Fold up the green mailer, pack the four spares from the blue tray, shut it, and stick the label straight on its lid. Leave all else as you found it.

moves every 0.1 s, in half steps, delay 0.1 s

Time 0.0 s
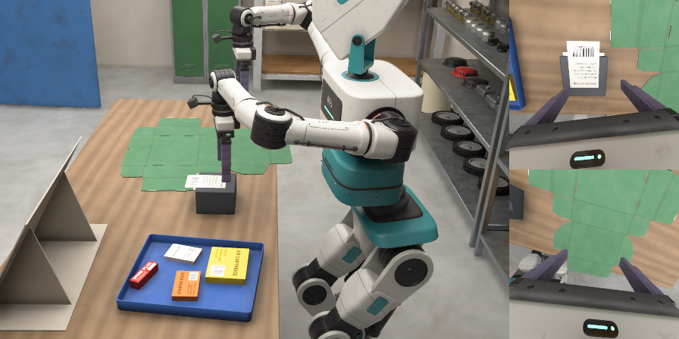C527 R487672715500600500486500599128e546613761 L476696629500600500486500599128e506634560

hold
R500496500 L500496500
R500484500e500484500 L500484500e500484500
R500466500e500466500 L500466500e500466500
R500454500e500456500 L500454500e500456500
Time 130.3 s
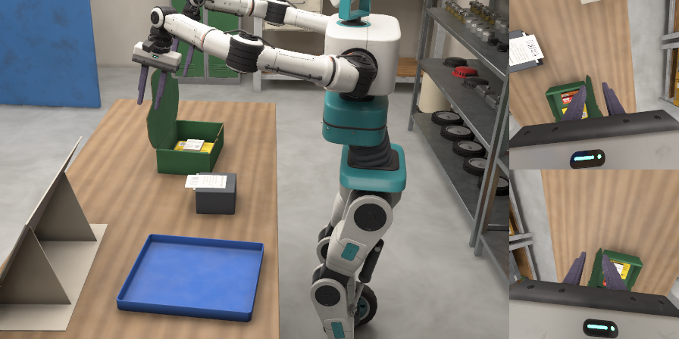C527 R430662749475596493596524488040e516614778 L418659660476597503404476512040e490605609

R500514500500500500490 L500514502500500500490
R502530498 L500530502e501508494
R500542498 L500542502e501510492
R500546498 L502544502
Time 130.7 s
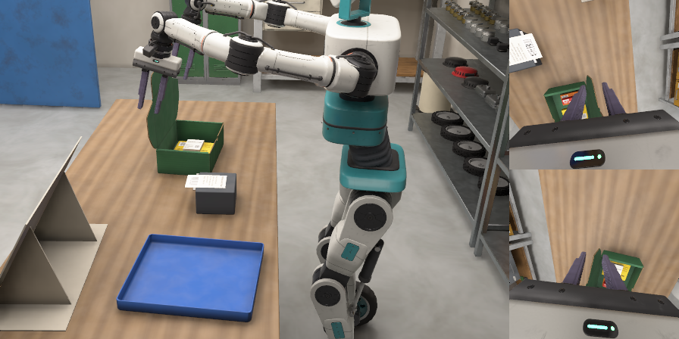C527 R430666749475596493596524488031e516615778 L418664660476597503404476512039e490606608

R500538498 L502538500
R500526498 L500526498
R500512498 L500514500
L500504500
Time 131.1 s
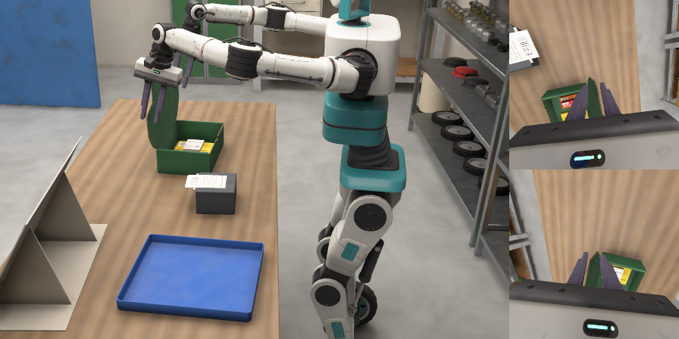C527 R430674748475597493596524488030e516619780 L419671660476597503404476512030e489608607

hold
R500500498
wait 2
R510502499500500500470 L510500498500500500470
R521502497 L525502498
R531502497 L533504495
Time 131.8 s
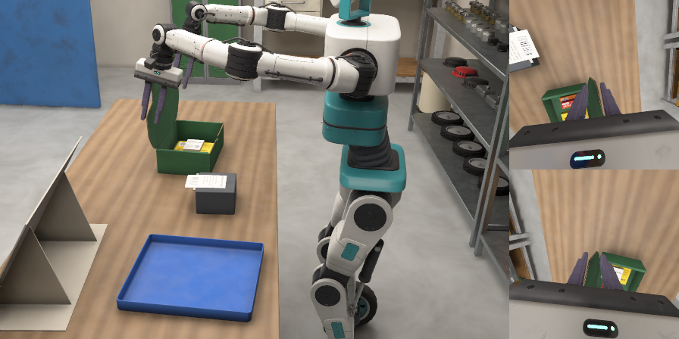C527 R431674748475596493596524488030e517620780 L419671660476597503404476512030e490609606

R535504497 L535504495502498500500
R527506498498506500500 L527504498502492498500
R514504498494516499500 L514504498504486499500
R513506496492524499500 L512504500506476499500
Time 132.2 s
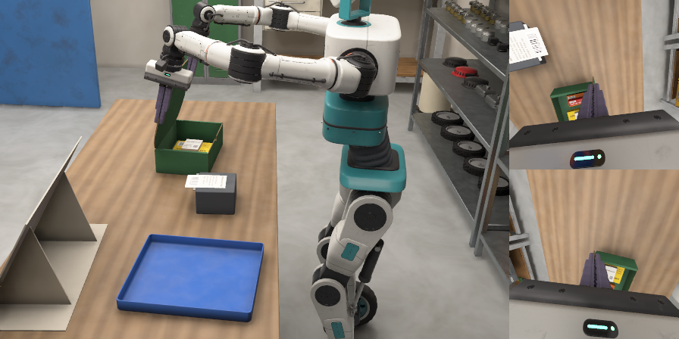C527 R437674747474596493596525486002e520620786 L426672659476597503404475510002e491608600

R517504494492532501500 L516504500508468499500
R519506493491534503500 L516502502508464499500
R519506493490534501500 L516502504509464497500
R518504490490536501500 L516504504509464497500
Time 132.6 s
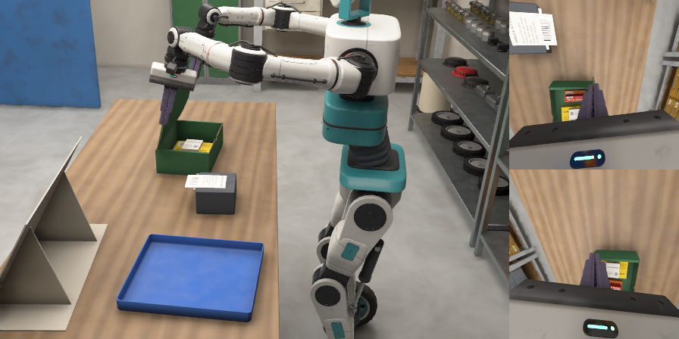C527 R441675746472596494590524463002e523622790 L429673659475597503404476487002e492608598

R518504489492536501500 L516504504508464499500
R516504488492534501500 L517504507508464499500
R516506488490534501500 L515502508508464499500
R514506486490536501500 L515504510509466497500
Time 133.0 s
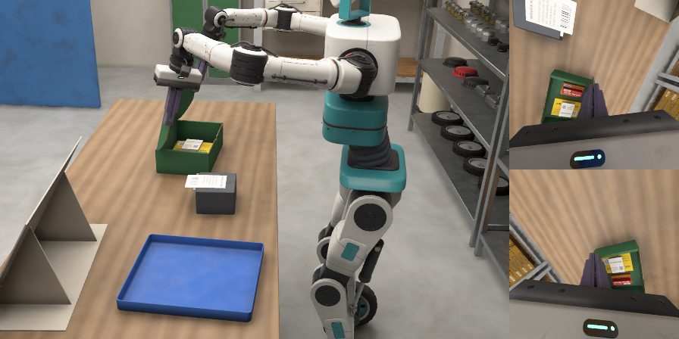C527 R444676744470595495577521439002e524623792 L433674660475597503411479460002e493609597

R515504484491536503500 L515504510508466499500
R513504484491536503500 L515504510510464499500
R511504483492536501500 L515502510510464499500
R509504483492534501500 L512502512509466497500
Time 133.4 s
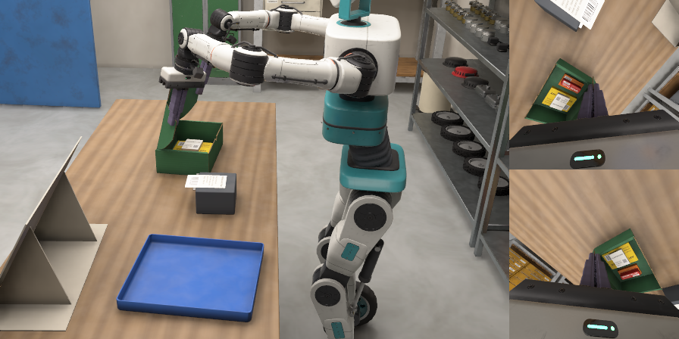C527 R448677741467594497557517420002e525624793 L436674662475597503425483436002e493609597

R509504483492534501500 L510502514508466499500e499494506
R509504481491536503500 L510502514510464499500e499492506
R507504481491536503500 L510502516510464499500
R505504481491536503500 L508502515510464499500
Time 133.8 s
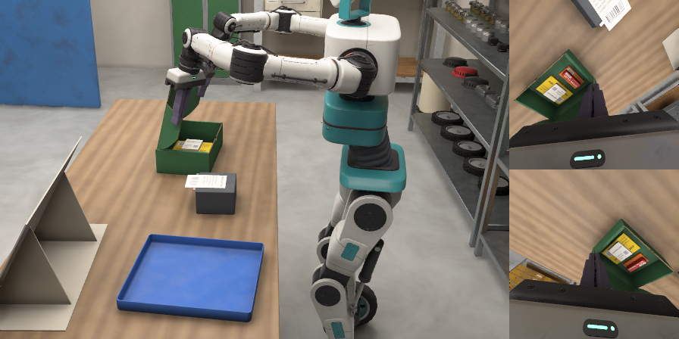C527 R450678737466594500533512406002e524624791 L438675665475597503445488418002e492608598

R503502480491536503500 L508502515510466499500
R503502480491536503500 L508500515510466499500
R501502480491534503500 L506502517510464499500
R499502480491534503500 L504502517510464499500
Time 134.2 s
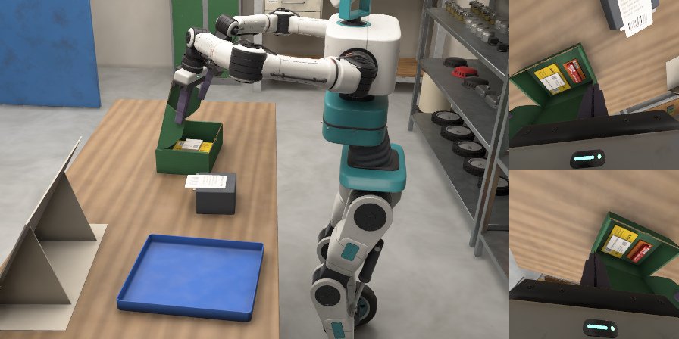C527 R451679732465594503507505400002e522625788 L440675668475597503469495405002e492608599

R499502482491534503500 L504502515508468499500
R504506488495522509500 L509506507507480507500
R510514498501508518500 L514512500504494517500
R518522501504500525500 L521520497502500525500
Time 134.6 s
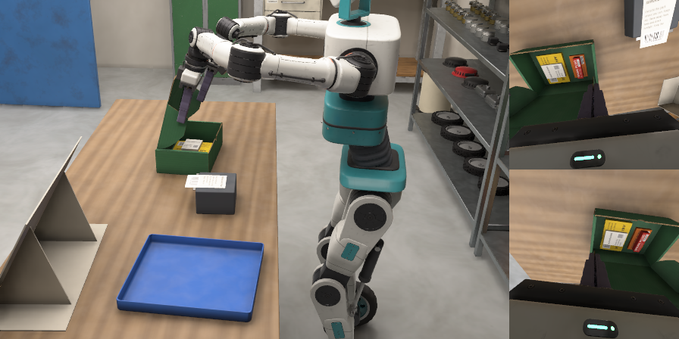C527 R451679728462593505484499401002e520627785 L441676671472596503490501400002e491608601

R520528499506500529500 L523526495504500529500
R520534499505502531500 L523532495505498531500
R518534499505502533500 L523534495505498531500e504516484
R516532498503500531500 L521532495504498529500e501514492
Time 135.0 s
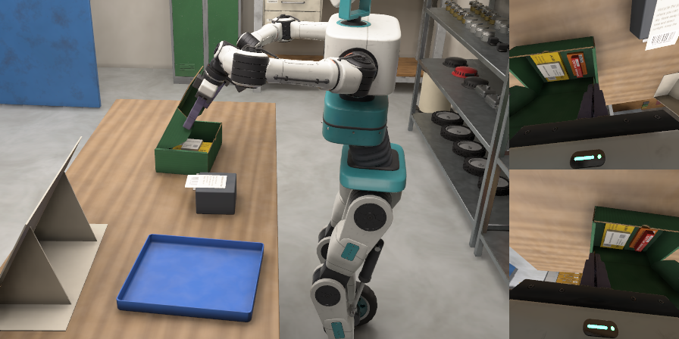C527 R455685728442581508485499401002e524632791 L446681671450587506490502401002e494610594

R510528499504500527500 L517528496504500527500
R506522499501502518500 L510522498503500519500
R504512501500502512500 L506514499502498510500
L504506501501498504500
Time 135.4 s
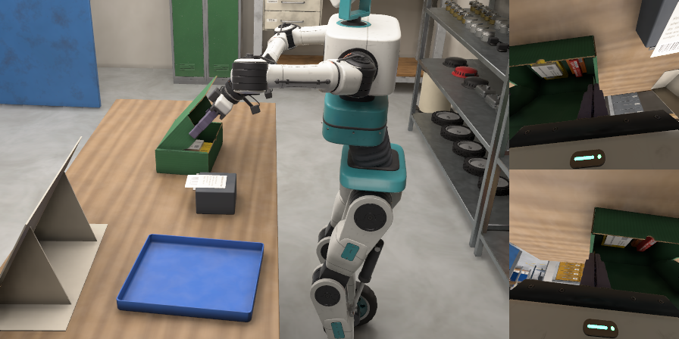C527 R458691727427567510485498401002e527640793 L449687670434575509489502401002e493614593

hold
R500500500 L500500500500500500500
hold
L500500500500500500522
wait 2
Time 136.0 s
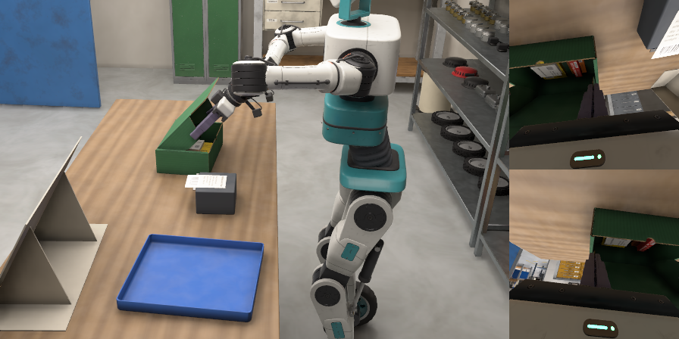C527 R458692727426566510485498401002e528640793 L450688670432573509490502401002e493615593

hold
hold
L500500500
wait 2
L502498500
L510486498
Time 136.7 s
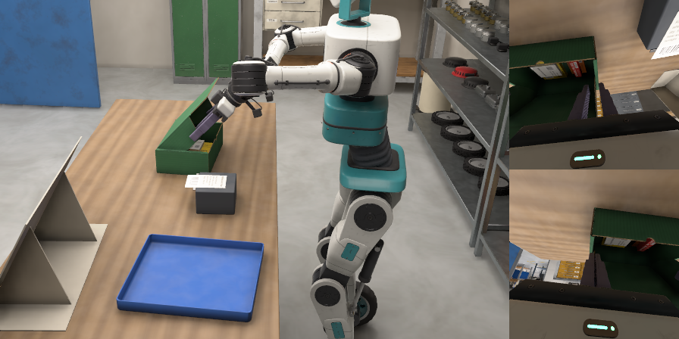C527 R458692727426566510485498401002e528640793 L450688670433573509490502401024e493615593

L521470497498502498500
L535454497497504495500
L542444502497506493500
L547438521502506488500e508458501
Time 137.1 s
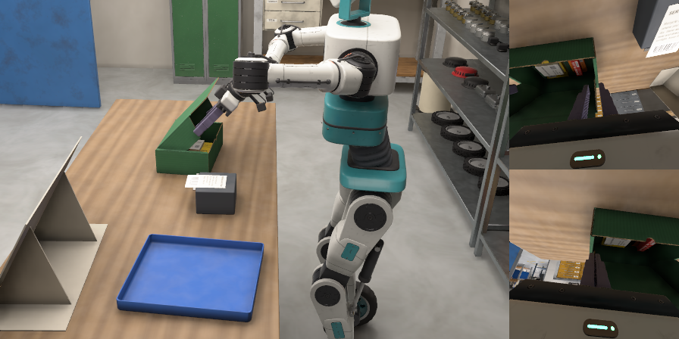C527 R458692727426566510485498401002e528640793 L455682670434574509488501401024e494612591

L546436543507506483500e504452517
L546436557507508479500
L543438561507508479500
L533438564509508479500
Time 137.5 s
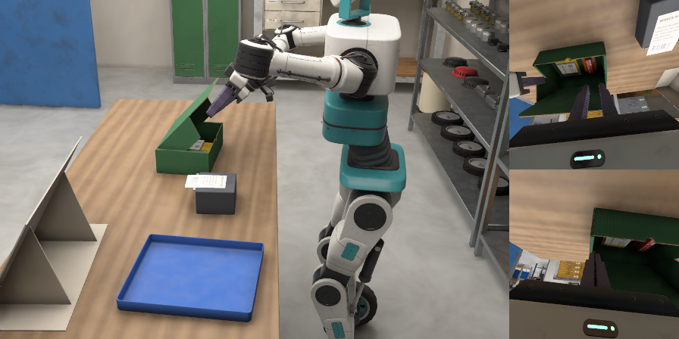C527 R458692727426566510485498401002e528640793 L465668678443581515483506402024e495602594

L519438563511508477500
L499446559512508475500
L485460548511508477500
L477482533508506485500
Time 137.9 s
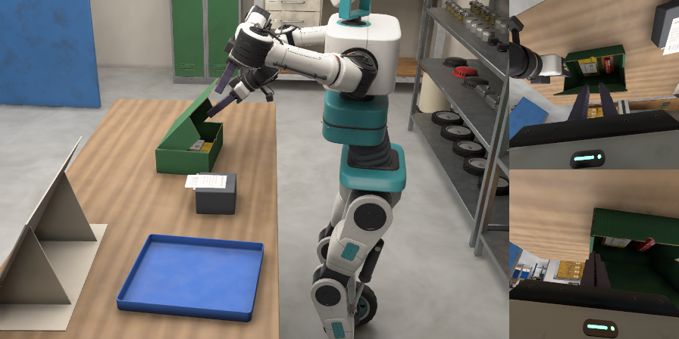C527 R458692727426566510485498401002e528640793 L469655691459588524480517404024e494598600

L473502520505504493500
L476512511
L485514504
L498514500501500504500
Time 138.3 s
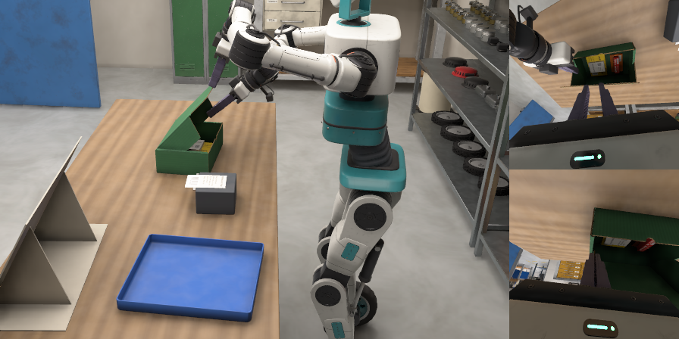C527 R458692727426566510485498401002e528640793 L464654696467590529478522405024e493600602

L510516498501500506500
L515524496502498512500
L517528496501498520500
R498500500500500500500 L517534496502500525500
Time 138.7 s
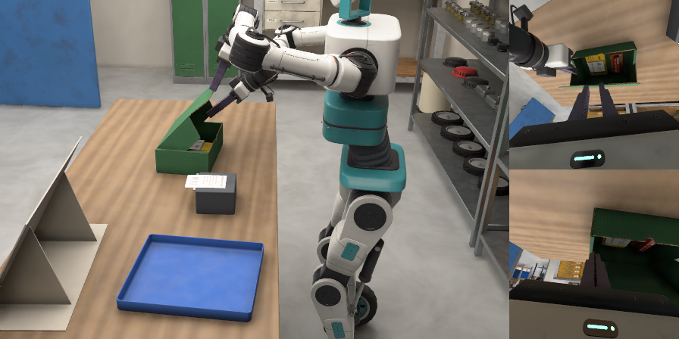C527 R458692727425566510485498401002e528640793 L466657696462588530477522405023e493601601

L517538496504500527500e500506498
R500498500 L513542496504500527500
L509540497502500527500
L506536499502500525500
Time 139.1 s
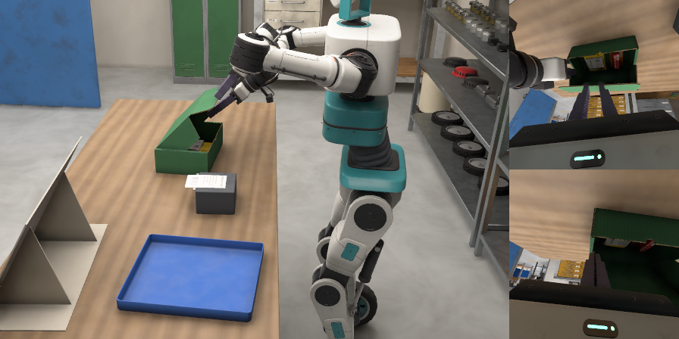C527 R458692728425565510485498401002e528641793 L469663696445577532473519406023e493603601

L504530499503500521500
L502520500
hold
hold
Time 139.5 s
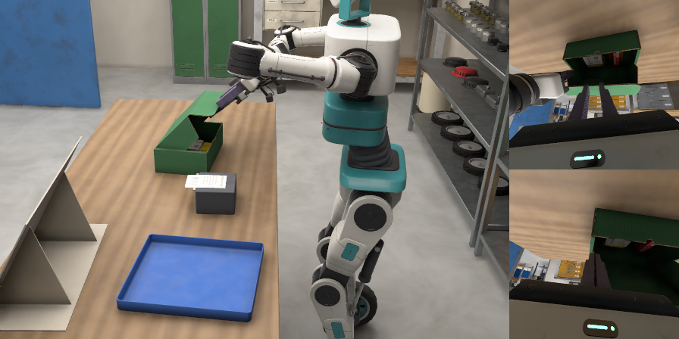C527 R458692728425566511484499401002e527641793 L470669696434567533470517406024e491607604

hold
R500498498498498500514 L502502500500500500500
hold
hold
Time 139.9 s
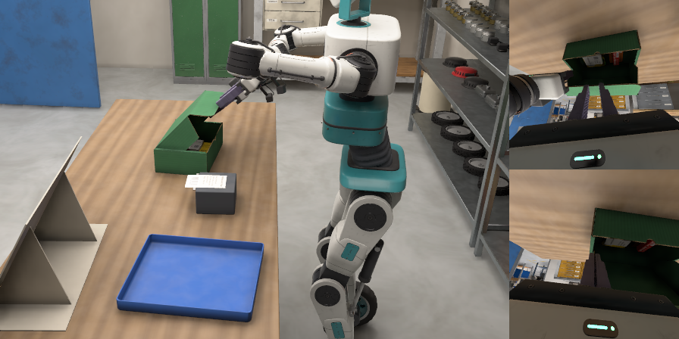C527 R458692728425566511485499401002e528641793 L470669696434567533470517406024e491607604

L500504500
hold
hold
R499502504 L498502500
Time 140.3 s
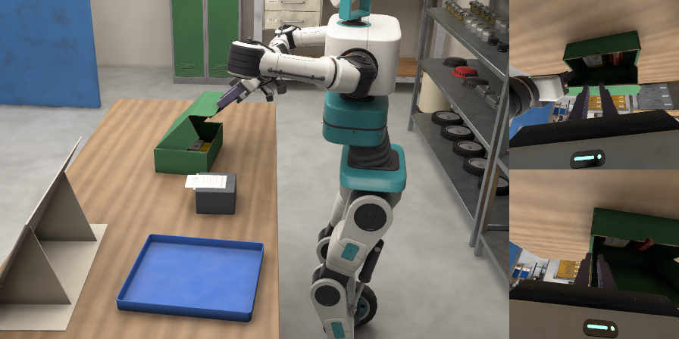C527 R458692727425566510485498401016e528640793 L470669696434567533470517406024e490607604

R501502506
R509494505
R524480500
R538466506
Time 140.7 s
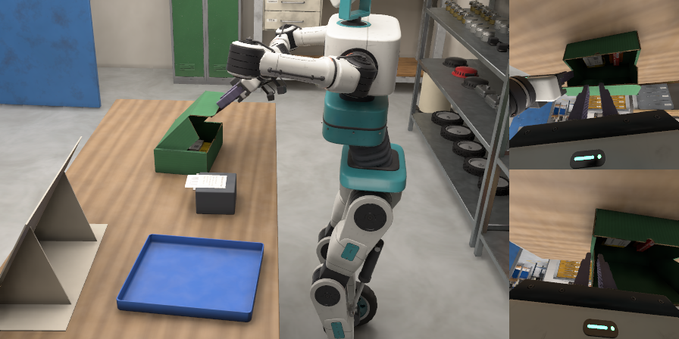C527 R460691728425566510485498401016e529640794 L470669696434567533470517406024e490607604

R547458523
R532458545
R498464564499500496500
R461468561495498491500e542460541
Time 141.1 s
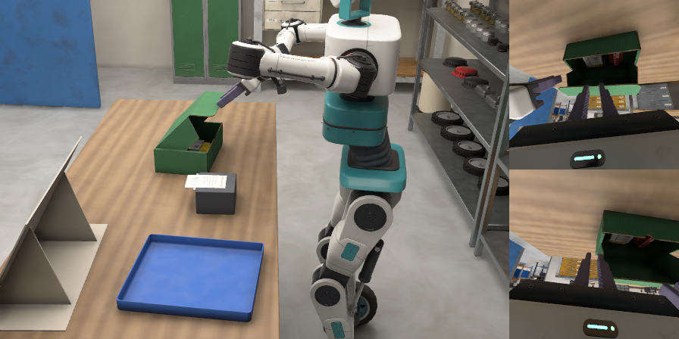C527 R467682735425566509486498401016e534636800 L470669696434567533470517406024e491607604

R429464544494496489500e517456519
R409462525492496487500
R403464512492496487500
R406472492492494487500
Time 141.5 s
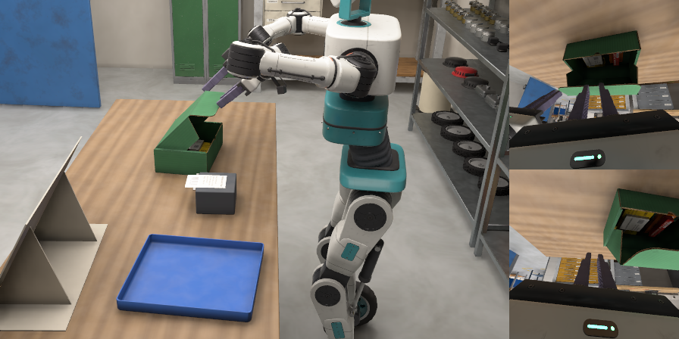C527 R451674744432573504488494401016e538628805 L470669696434567533470517406024e490607604

R413488463490494486500
R420506438490494484500
R427516422492494485500
R436524414490494484500
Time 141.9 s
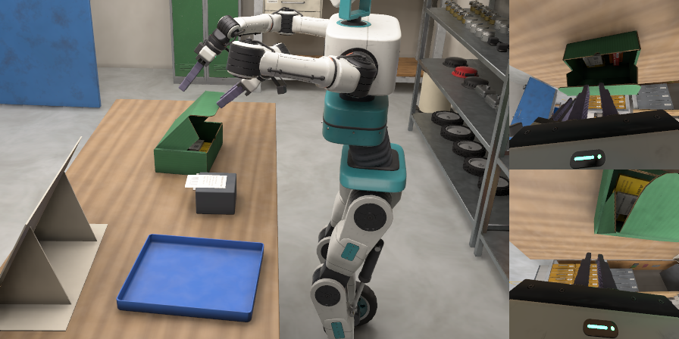C527 R433672734441581496491488401016e526626794 L470669696434567533470517406024e490607604

R445534411490494484500
R452546412490494484500
R461558411490494484500
R468564416490494486500
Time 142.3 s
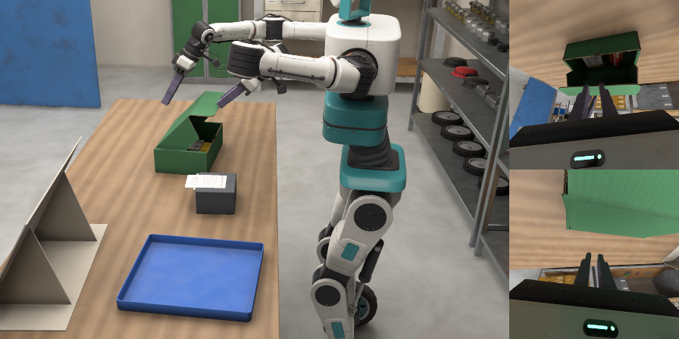C527 R421680716452587487493481402016e513628773 L470669696434567533470517406024e490607604

R470566429492494489500
R475562452495496491500
R481554477499498496500
R486538496
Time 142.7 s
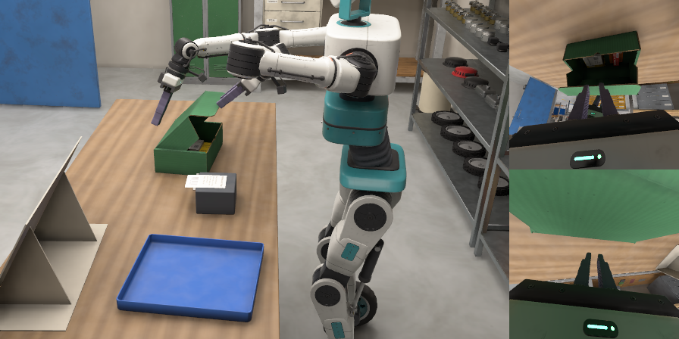C527 R415693703461590480495476403016e508632752 L470669696434567533470517406024e490607604

R494518501
hold
hold
hold
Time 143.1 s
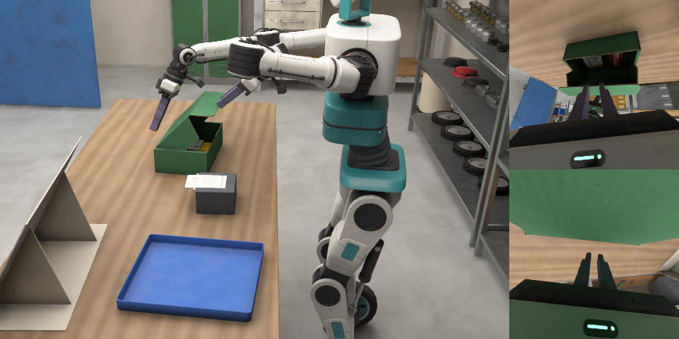C527 R413696703460590480495477403016e508634747 L470669696434567533470517406024e490607604

hold
R507524497499500504500
R515542496501500506500
R516540498501500504500
R515524496 L498504500
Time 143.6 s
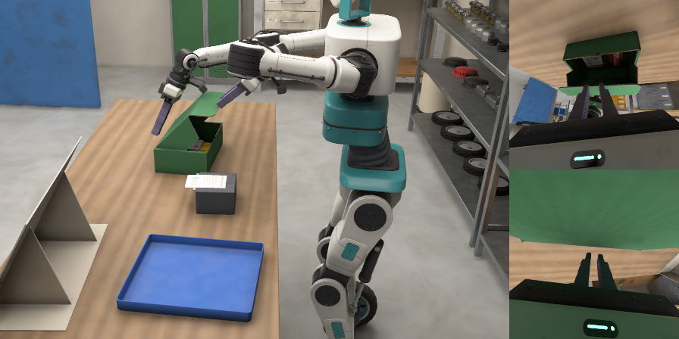C527 R415701702458589481496477403016e509637751 L470669696434567533470517406024e490607604

R510512498 L498516502
R506506501 L497530504500502498500
L495538507e495516505
R502504498 L495542507500502498500
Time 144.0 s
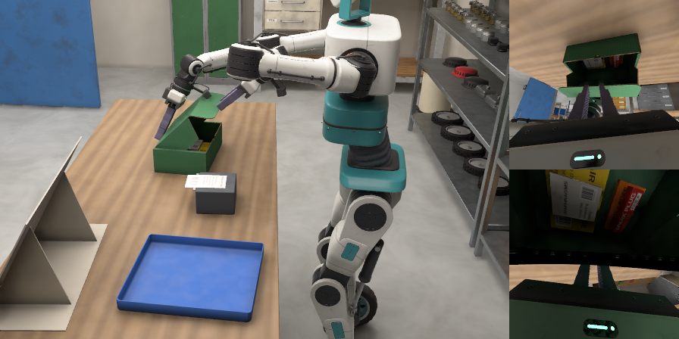C527 R417704702457588481496477403016e510639754 L470672696434568533470517406024e490609605

L494544511500502498500
L490544511500502498500
L486540512
L482538511
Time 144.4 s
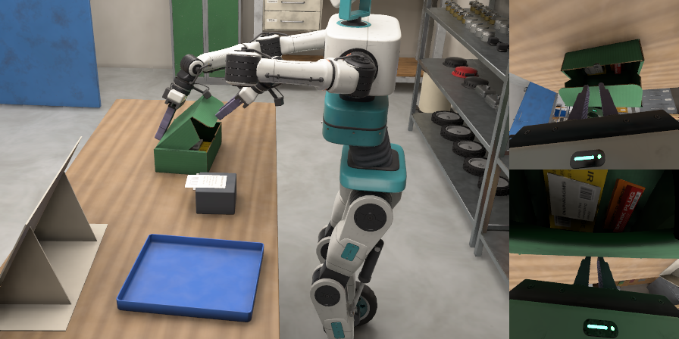C527 R417704702457588481496477403016e510639754 L469681697435568534469517406024e489614607

L474532510e497514506
R500500498 L468528509
R496486499 L466520509
R492466499 L469516507
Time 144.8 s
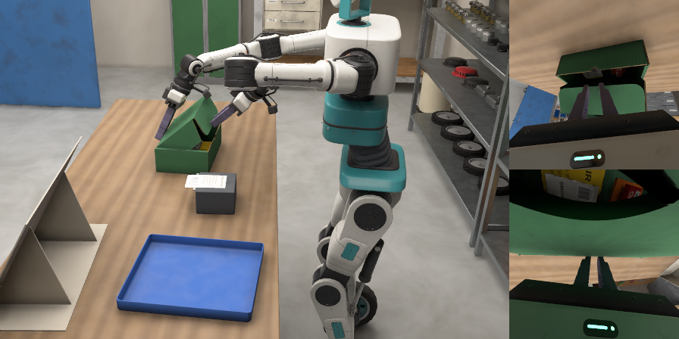C527 R417704702457588481496477403016e510639754 L464688699435568534469517406024e488618608

R492442499498498500500 L479508503
R498428500497498495500
R523424495492498487500 L498502500
R550428487487498482500
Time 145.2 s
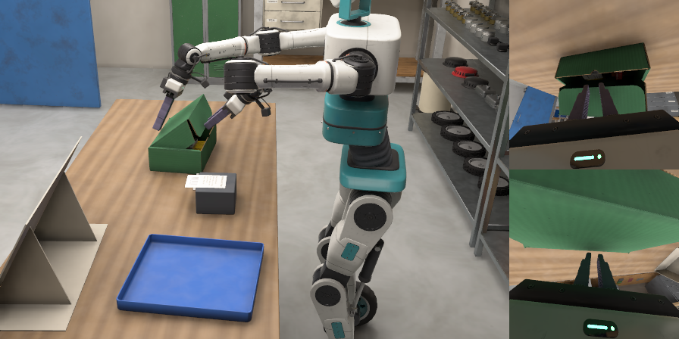C527 R416693702459589479497476403016e509634754 L460690700435568534469517407024e488619608

R563442487487498478500
R564458489489498478500
R556482490493498481500
R544500492496498485500
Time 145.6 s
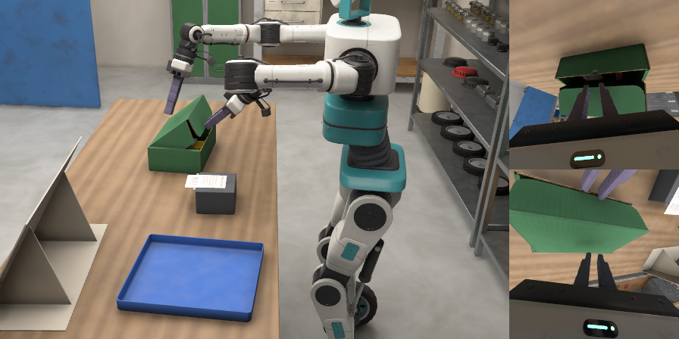C527 R429680699472591471494468406016e509628760 L460690700435568534469517407024e488619608

R525504496
hold
R500502500500500498500
hold
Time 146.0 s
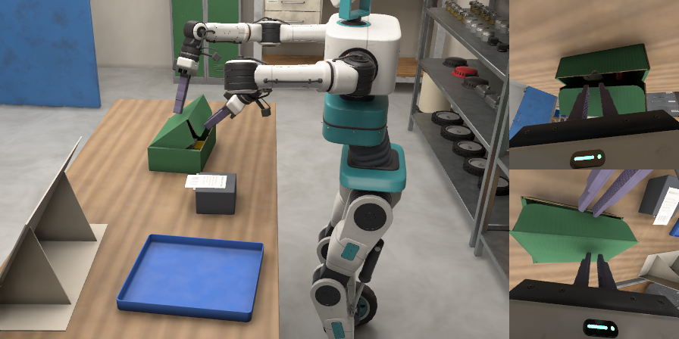C527 R435679698478592469493467406016e510629762 L460690700435568534469517407024e488619608

hold
R507506507500498500500 L501502510500498500500
R512512514 L499502518
R508512513 L493506517500498498500
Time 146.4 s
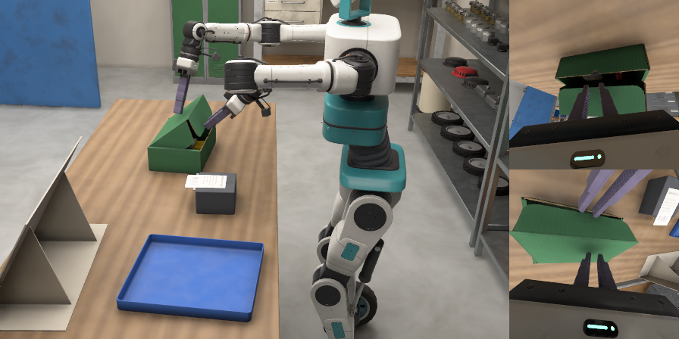C527 R435680698479593469493467406016e510629762 L460690701435568534469517406024e488619609

R507510505 L482508510
R508512499 L477510505
R509516497 L477510503
R512522500 L479514503e499502504
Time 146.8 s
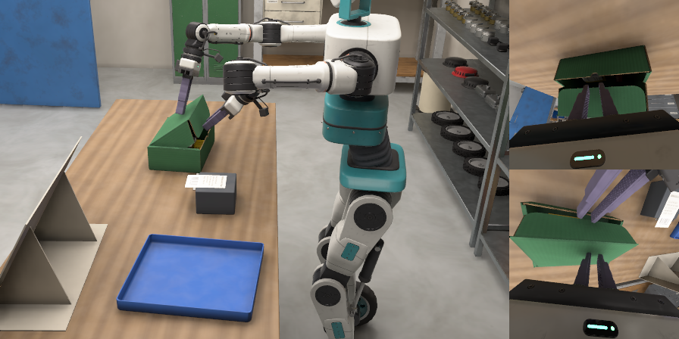C527 R436681700478592469494467406015e511630765 L458692703436569533471518406024e487621611

R514526500 L483516504
R516528498 L490512502
R517530496 L496504501
R514530498 L504498501
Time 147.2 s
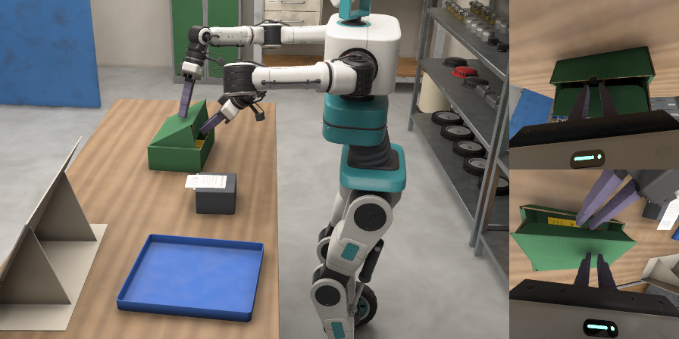C527 R438684700478592469493467406015e512632767 L455696703436570533471518406024e487622612

R512530498 L512492500
R512534498 L523486497
R512536498 L527482494
R510538498 L525474483
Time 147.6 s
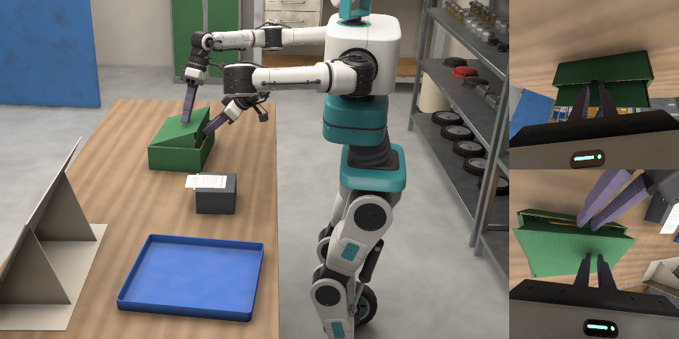C527 R440689699478592469493467406015e512635769 L459696703436570533470518406024e487623612

R506536499 L523472469496504499500
R504532499 L518474450489510494500e514458449
R502530498 L510478435483516489500e524446437
R502526500 L500488433480520487500e528450431
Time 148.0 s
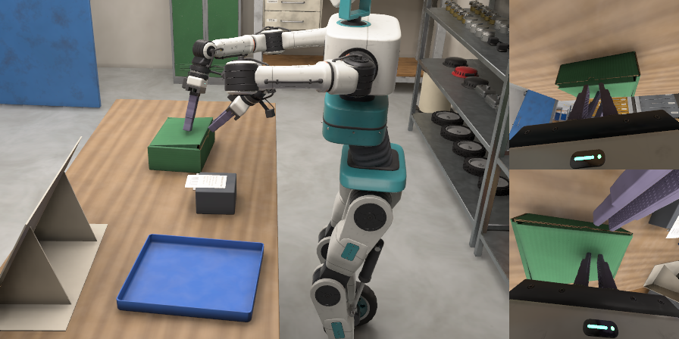C527 R442696699479593469493467406016e513638769 L464690696438571533467515407024e489618605

R500520500 L493498440478524485500e529458440
R500514500 L486502445478526483500e529462452
R500516500 L484502447478526483500
L484504445481526481500
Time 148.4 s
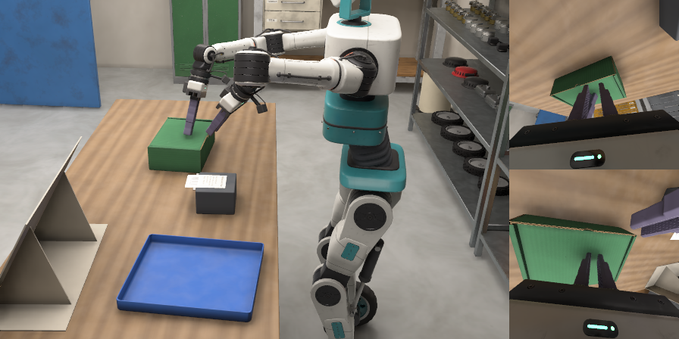C527 R442699699479593469493467406015e514640769 L463689683452582530452505412024e495608591

R500512500 L484504445483528481500
R500496500 L486502445483528481500
R497478504500498502500 L486502447485528482500
R491462517496498512500 L486502447487530482500
